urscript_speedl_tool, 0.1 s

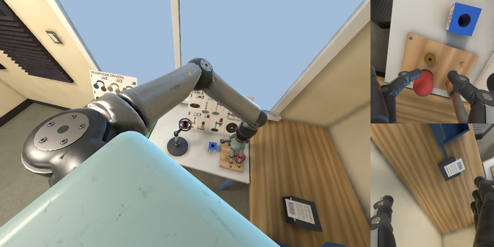R 637 346 -126, 0 100 0, -79 0 62, 126, tips 0 -75 145, 23 74 147, 0 74 147, -23 74 147. L 271 695 295, -1 100 0, 3 0 100, 42, tips 0 34 145, 23 -98 134, 0 -25 146, -23 -97 134. Base. Head 38 55. Camera 819, 0 82 57, 100 0 0

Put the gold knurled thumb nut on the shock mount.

speedl(in_tool([0.000, 0.000, 0.000, 0.00, 0.00, 0.00]), a=5) # right
rq_move(0) # right
set_thumb([0.000, 0.000, 0.000]) # right
set_index([0.000, 0.000, 0.000]) # right
set_middle([0.000, 0.000, 0.000]) # right
set_ring([0.000, 0.000, 0.000]) # right
speedl(in_tool([-0.028, -0.013, 0.144, 0.00, 0.00, 0.00]), a=5) # left
rq_move(163) # left
set_thumb([0.000, 0.000, 0.000]) # left
set_index([0.000, 0.000, 0.000]) # left
set_middle([0.000, 0.000, 0.000]) # left
set_ring([0.000, 0.000, 0.000]) # left
set_base([0.000, 0.000, 0.00])
set_head([0.00, 0.00])
